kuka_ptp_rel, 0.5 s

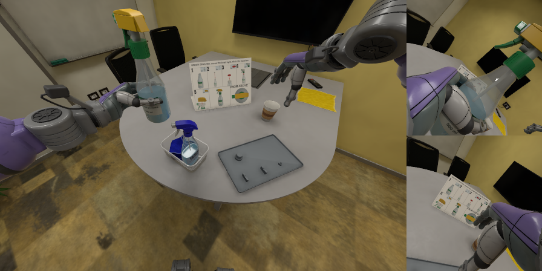R joints 125 68 -89 119 64 -67 53, 530 -234 376, 17 1 -98, 98 8 17, 84, tips 15 -3 124, 21 96 126, 4 96 126, -13 97 121. L joints 89 78 -79 128 165 12 0, 500 132 382, 26 -96 -14, -97 -26 0, 61, tips 15 -11 124, 20 -88 127, 4 -86 125, -13 -88 121. Torso joints 455. Base. Head 0 48. Camera 155 2 589, 67 0 -74, 0 -100 0

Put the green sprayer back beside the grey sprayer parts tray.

R: PTP_REL {A1 -0.01, A2 0.06, A3 0.00, A4 0.00, A5 0.02, A6 0.04, A7 -0.04}
R: GRIP(84.2)
L: PTP_REL {A1 0.10, A2 -0.03, A3 -0.09, A4 0.04, A5 0.11, A6 0.07, A7 -0.11}
L: GRIP(45.7)
SET_base({forward -1.7, left -26.8, turn_left 1.16})
